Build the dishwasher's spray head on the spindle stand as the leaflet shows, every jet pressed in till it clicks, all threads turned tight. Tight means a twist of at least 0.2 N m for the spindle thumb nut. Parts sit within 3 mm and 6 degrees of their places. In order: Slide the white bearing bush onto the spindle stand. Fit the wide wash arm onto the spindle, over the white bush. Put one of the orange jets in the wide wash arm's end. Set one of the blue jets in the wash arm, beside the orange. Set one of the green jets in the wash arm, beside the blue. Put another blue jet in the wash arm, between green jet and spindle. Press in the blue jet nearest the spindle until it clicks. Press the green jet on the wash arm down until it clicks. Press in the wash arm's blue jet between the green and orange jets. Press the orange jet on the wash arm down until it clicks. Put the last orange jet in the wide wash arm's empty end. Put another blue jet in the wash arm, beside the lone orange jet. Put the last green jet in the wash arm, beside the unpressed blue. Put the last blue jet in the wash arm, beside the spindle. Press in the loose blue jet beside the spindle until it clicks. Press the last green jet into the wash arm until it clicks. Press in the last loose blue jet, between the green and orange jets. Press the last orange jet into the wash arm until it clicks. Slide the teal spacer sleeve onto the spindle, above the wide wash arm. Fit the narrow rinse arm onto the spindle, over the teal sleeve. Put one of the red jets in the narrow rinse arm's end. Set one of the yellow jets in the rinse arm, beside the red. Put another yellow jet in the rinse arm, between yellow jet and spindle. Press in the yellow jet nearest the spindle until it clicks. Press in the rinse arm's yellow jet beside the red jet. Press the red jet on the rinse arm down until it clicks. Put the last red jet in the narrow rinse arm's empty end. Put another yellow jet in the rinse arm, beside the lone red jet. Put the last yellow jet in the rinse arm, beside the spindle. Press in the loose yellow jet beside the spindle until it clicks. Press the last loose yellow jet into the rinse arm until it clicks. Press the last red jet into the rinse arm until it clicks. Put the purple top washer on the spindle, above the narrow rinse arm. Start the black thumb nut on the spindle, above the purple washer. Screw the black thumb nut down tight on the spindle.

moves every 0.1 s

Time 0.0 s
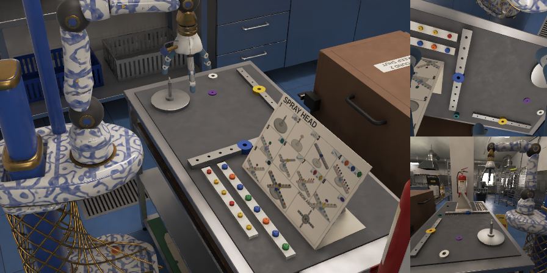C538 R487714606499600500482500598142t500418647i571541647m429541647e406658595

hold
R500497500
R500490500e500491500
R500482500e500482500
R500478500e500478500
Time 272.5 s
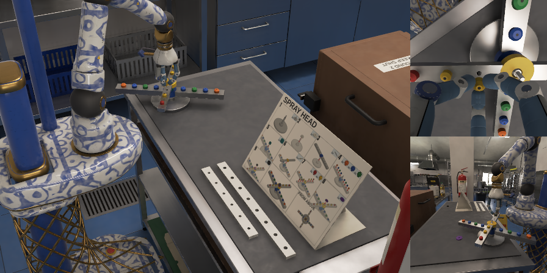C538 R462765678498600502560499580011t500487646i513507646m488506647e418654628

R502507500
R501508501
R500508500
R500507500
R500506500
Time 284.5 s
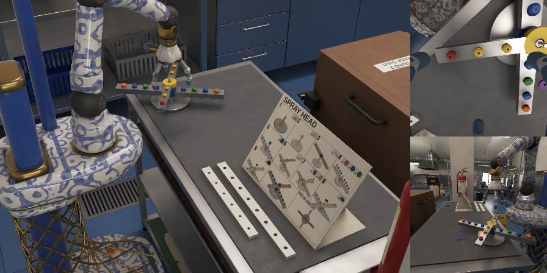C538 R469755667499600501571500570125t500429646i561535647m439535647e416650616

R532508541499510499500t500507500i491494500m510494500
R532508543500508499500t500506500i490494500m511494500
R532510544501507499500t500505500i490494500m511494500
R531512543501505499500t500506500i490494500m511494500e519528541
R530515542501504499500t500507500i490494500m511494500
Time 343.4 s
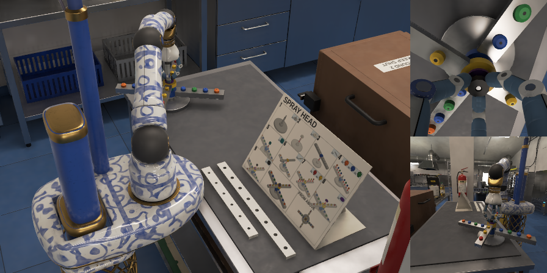C538 R465770694501600502513497599020t500482646i516509646m485509646e456689613

R500499499500554500500
R500499500500554500500
R500499500501554500500
R500499500501553500500
R500499500500553500500
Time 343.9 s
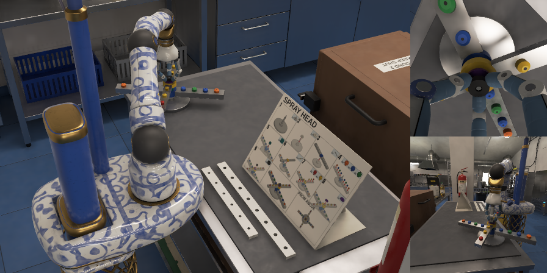C538 R465770694503600500591497542020t500482646i516509646m485509646e451691614

R500499500500554500500
R500499499501554500500e491506503
R500499499501554500500
R500499499500554500500i483494492
R500499499500553500500
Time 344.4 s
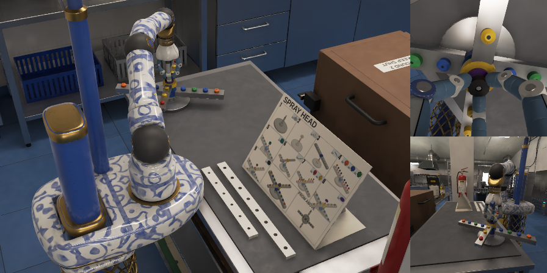C538 R465770694502600498584497446020t500482646i516509646m485509646e448695616

R500499499500548500500
R500499499500537500500
R500499499500524500500t500511495i482495491m515490492
R499499499500511500500
hold
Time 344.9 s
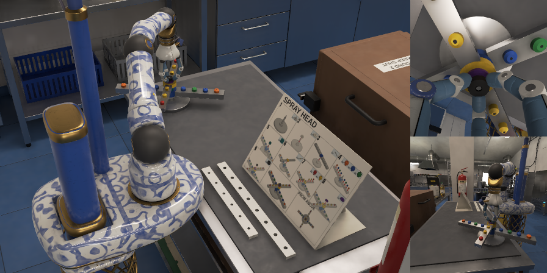C538 R465770694501600497549497413020t500482646i516510646m485509646e447697616

hold
Rt500509496i487495494m511493494
Rt500503499i495498498m504497498
Rt500499500i501500500m499500500
Rt500499500i501501500m499501500
Rt500498500i501501500m498501500
Rt500498500i501502500m498501500
hold
Ri500501499
R500500500500498500500
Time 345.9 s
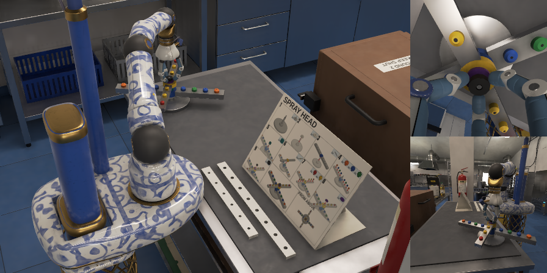C538 R464770694501600497549497413028t500478646i519511647m482511646e447697616

R501500500500489500500
R501500500500478500500t500501500
R500499500500464500500t500500499m499501500
R500499500500453500500t500499500i501500501m498501500
R500500499500449500500e500494497
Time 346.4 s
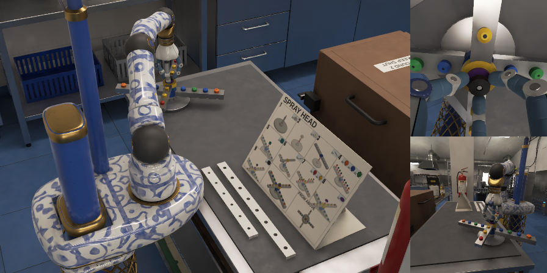C538 R464770694502600498590497456029t500478646i520512647m481511647e448695616

R500500500500448500500
R500500500500448500500
R501500500500449500500
R500499499500448500500
R500499499500448500500t500499500
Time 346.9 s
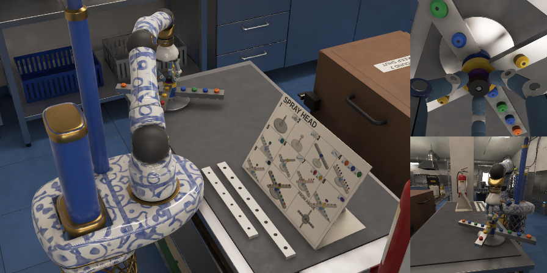C538 R464770694503600501587497550030t500477646i520512647m480512647e450692614

R500500499500448500500
R500499500500448500500
R500499500500448500500
R501500500500449500500e507498499
R501500500500448500500
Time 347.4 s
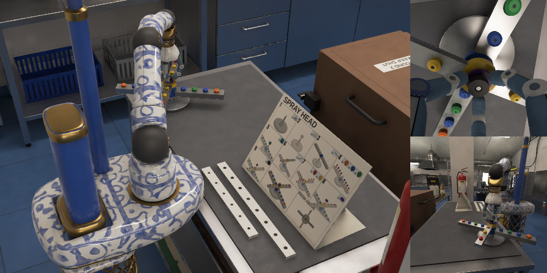C538 R465770694500600503508497600031t500476646i520512647m480512647e455689613

R500500500500448499500
R500499500500449499500
R500499500499448500500
R500500500499448500500
R501501499500449500500
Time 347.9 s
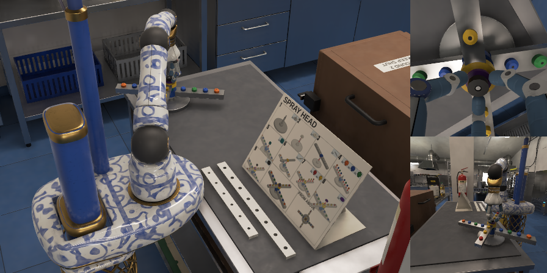C538 R464770694498600502422497563031t500476646i520512647m480512647e461689613

R501500499500448500500
R500499500500448500500
R500500501500449499500
R500500500500448499500
R500499499500448500500
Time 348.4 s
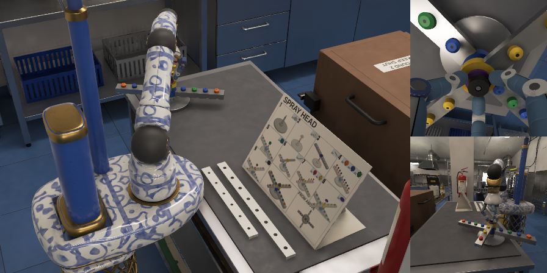C538 R464770694497600500404497472031t500476646i520512647m480512647e466690614

R500499500500450500500e504504502
R500500500500458500500
R500500500500470500500
R501499500500484500500
hold
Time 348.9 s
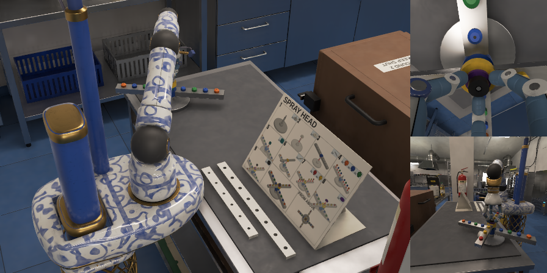C538 R465770694498600498434497425031t500476646i520512647m480512647e468692615

hold
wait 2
Rt500504500i495497499m504497500
hold
Rt500504500i495497500m504498500
Rt500504500i496498500m501500500
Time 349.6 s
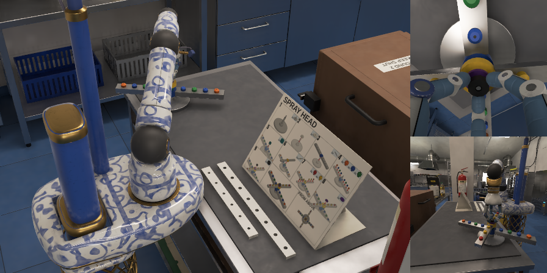C538 R464770694498600498434497425024t500480647i517509647m482510647e468692615

Rt500502499i497498498m504498498
Rt500508496i489494494m512493494
Rt500511494i486492491m516491491
R500500500t500510495i486492492m515492492
R500500500500506500500
R500499499500517500500t500509496
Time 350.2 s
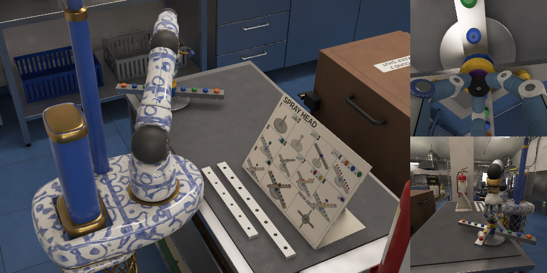C538 R464770694497600498429497430021t500482645i516508646m484509646e468692615

R500499499500530500500
R500499499500543500500
R500499499500551500500t500511495i484492491m516491492
R500499499500554500500t500513494i482491490m518490490
R500499499500554500500t500514493i480490488m519489489
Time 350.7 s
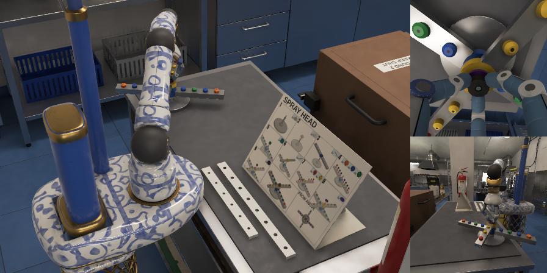C538 R464770694498600501400497507020t500482646i516508646m484509646e465690614

R500499499501554501500
R500499499501554501500
R500499500500554500500e486498499
R499499500500554500500
R499499500500554500500
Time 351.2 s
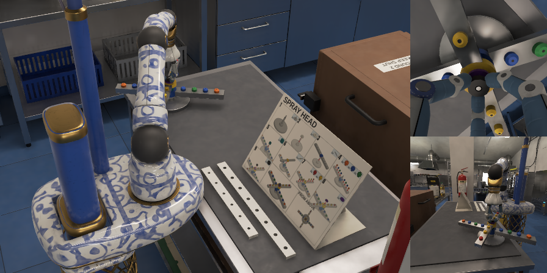C538 R465770694499600503453497588020t500482645i515509646m484508646e459688613

R500499499500554501500
R500499500500554500500
R500499500500554500500
R499499500500554500500
R499499500501554500500m520491489
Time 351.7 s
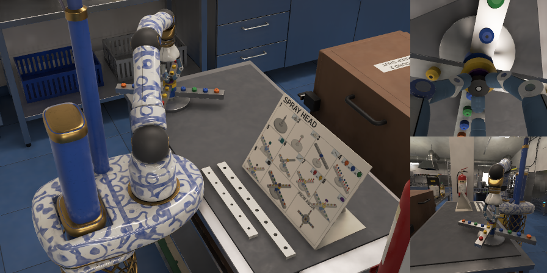C538 R465770694502600501550498587020t500482645i515508646m484508646e454690613

R499499500501553500500
R500499500500554500500e489508502
R500499500500555500500
R499499500501555500500m518489490
R500499500501554500500i478492488m517486489
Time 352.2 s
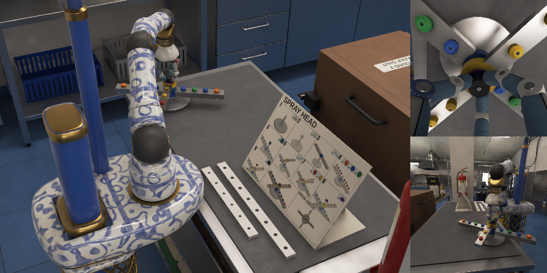C538 R464770694503600500600497504019t500483645i517504645m488514646e449693615

R500499500500547500500t500512494i477496488m515483489
R500499499500537500500t500508497i482502493m507484493
R500499499500524500500i480503493m507482493
Rt500510495i478503491m509479491
R500499499500503500500t500512494i475503489m510477489
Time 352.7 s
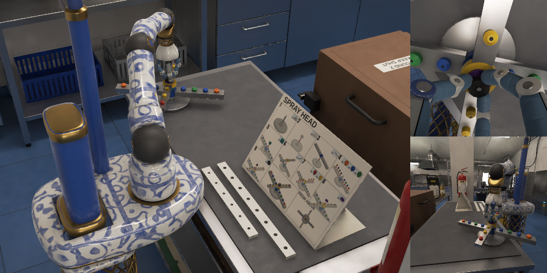C538 R464770694502600498591497458019t500483645i517502645m488514646e448695616

Rt501513494i474503489m511476489
Rt501512494i474504488m510475488
R500499498500506500500t501512494i474505488m510474488
R500499498500515500500
R500499498500522500500
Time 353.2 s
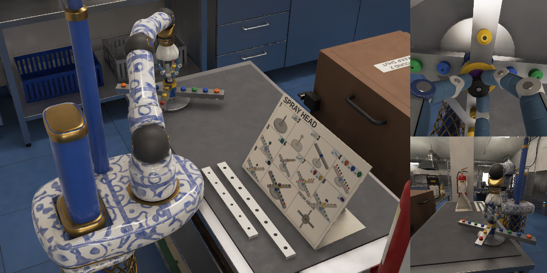C538 R465770694502600498584497446019t500483645i517502645m488514646e448696616

R499499498500525500500
R499499498500520500500
R499499498500510500500
hold
Rt501513494i473507489m510474488
Rt501513494
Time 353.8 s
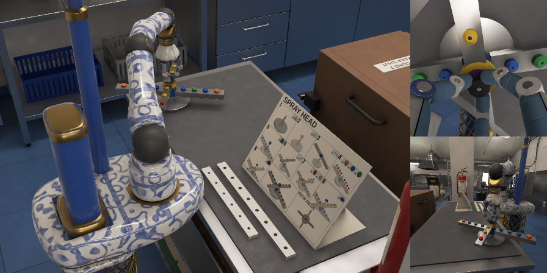C538 R465770694502600498570497428019t500483645i517502645m488514646e447696616

R500499498500506500500t501513494
R500499498500516501500t501513494
R500499498500523501500t501513494
R499499498500525500500t502513494
R499499498500521500500t502513494
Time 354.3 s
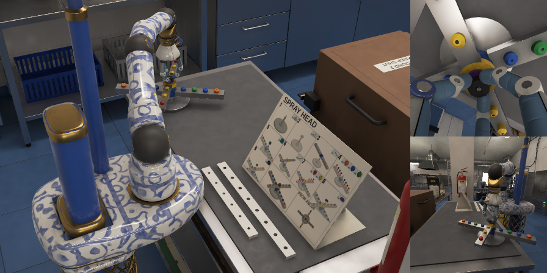C538 R465770694501600498548498412020t500482646i517500645m488515646e447697616

R498499498499511500500t502514493i474509489
Rt502514493i476508490
Rt502516492i480502491
Rt502515493
Rt501508497i491498496m506487495
Rt500501500i499500500m500500501
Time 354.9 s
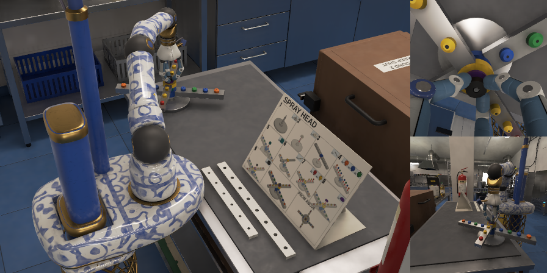C538 R466770694501600497539497408019t500481646i512508645m488514646e447697616

Rt500499500i500501500m499500500
Rt500498500i500501500m498500500
Ri499501499m497499500
Rt500497500i499502499m497500500
Rt500492500i506506499m490502500
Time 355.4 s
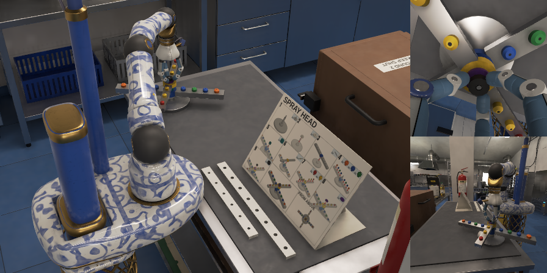C538 R464770694501600497539497408026t500478647i518509646m486515646e447697616

Rt500492500i509508499m489501500
Ri510508500
Ri506503501m495499500
Rt500499500i501500501
hold
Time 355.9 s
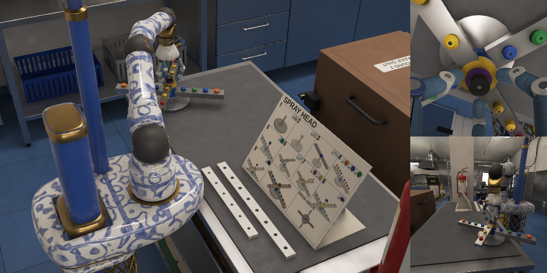C538 R464770694500600497539497408045t500470647i527516646m474515646e447697616

R501496500m499500500
R501488500
R500479499
R500472499
R500475500
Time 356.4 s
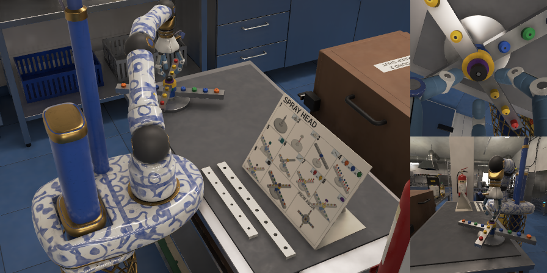C538 R464760694500600497539497408045t500470647i526516646m474516646e448695616

R501487500
hold
hold
hold
B500502500
B500509500
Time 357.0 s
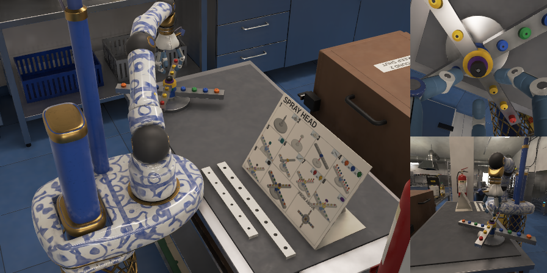C538 R464759694500600497539497408045t500470647i526516646m474516646e449695616

B500518500
B500526499
B500531499
B499534500
B499533500
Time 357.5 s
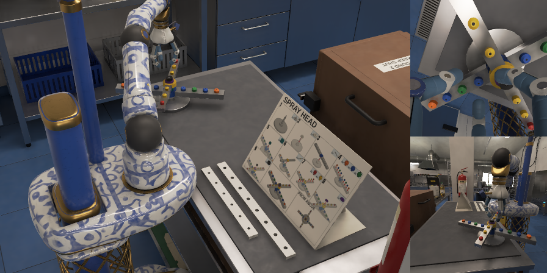C538 R458759708500600497539497408045t500470647i526516646m474516646e443695628

B500530499
B500522500
B500513500
hold
hold
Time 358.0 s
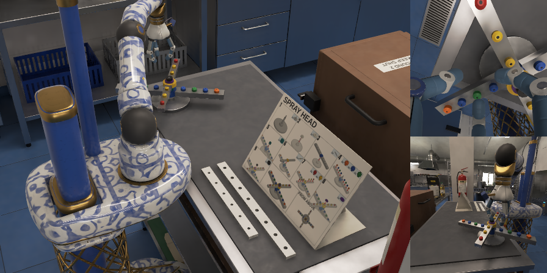C538 R454759715500600497539497408045t500470647i526516646m474516646e439695637

hold
hold
hold
hold
R491501498500488500500t500505500i496497500m504497500
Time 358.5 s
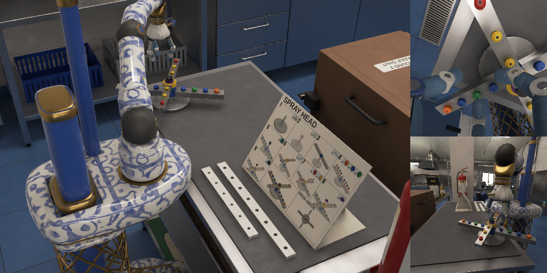C538 R454759715500600497541497409045t500470647i526516646m474515646e439695637

R483503496500475501500
R478505495501470501500t500505500i496497500
R479507495501470501500t500505500i496497500m504498500
R479507495500470501500t500505500i496498500m504498500
R479509495500470500500t500505500i496498500m504498500
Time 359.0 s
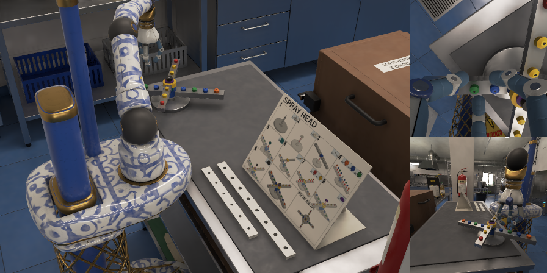C538 R443762713500600498583499444029t500479647i520511647m480512646e433691634

R478510495501470500500t500505500i496498500m504498500
R478511495501470501500t500505500i496497500m504498500
R480512495500470501500t500505500i496497500m504498500
R480513495500470500500t500505500i496497500m504497500
R480513496501471500500t500505500i496498500m504497500
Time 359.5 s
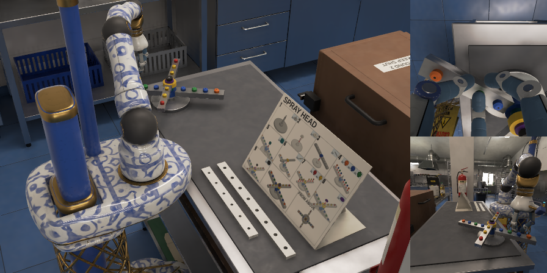C538 R431769710500600499600499497015t500486647i514508647m485508647e429688631

R481514496501470501500t500505500i495498500m504497500
R483516496501470500500t500505500i495498500m504498500
R485515496501473500500t500505500i495497500m505498500
R490509497500483500500t500505500i495497500m505498500e495502499
R497502499500494500500t500504500i495497500m505497500e496502500
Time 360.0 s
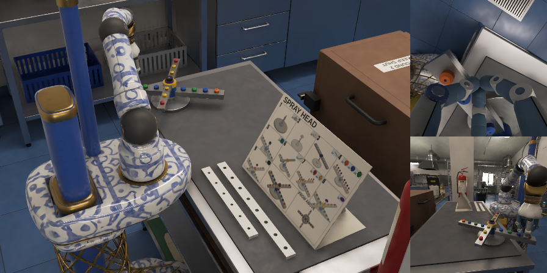C538 R424776709500600500592500540002t500493647i508505647m491505647e426688631

R500500500i495497500m505497500
Rt500502499i497498499m502498499
R500501500t500506497i493496496m506496496
R500510500
R500519499
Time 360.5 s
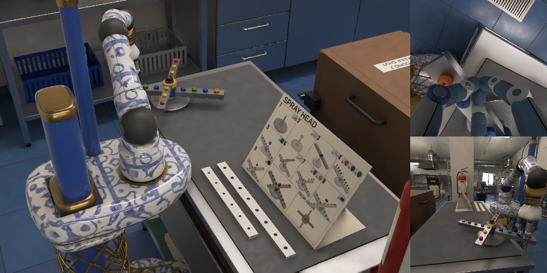C538 R424779709500600500592500540000t500494647i506504648m493504647e426689631

R500519497i494496496
R500513496
R499507494500499500500
R499502492500497500500
R498500491500495500500
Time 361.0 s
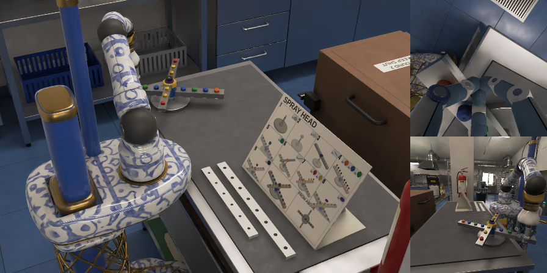C538 R424784706500600500591500542000t500494647i506504647m493504647e425689631

R497499489500493500500
R497499489500492500500
R498500489500492500500t500505497m505497497
R498500488500492500500i494497496
R498500488500492500500i494497497
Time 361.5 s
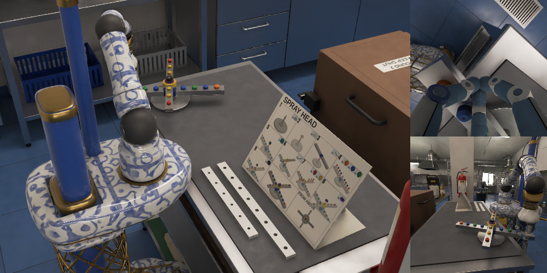C538 R422784700500600501583500555000t500494647i506505647m493505647e425684627

R499499488499493500500t500504498
R500500489499493500500i495497497
R500500489500492500500
R500500488500492500500
R500499489500493500500
